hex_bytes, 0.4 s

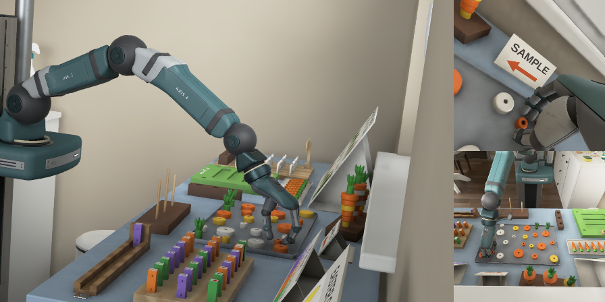R 166 490 1659, 0 100 0, 89 0 -46, 24, tips 15 28 124, 24 66 125, 7 67 125. Base. Camera 515, 2 18 98, 100 -10 0

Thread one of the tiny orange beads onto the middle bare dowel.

7FC7FF825800800800D697FF8348008007CA7FF80079F800800800800
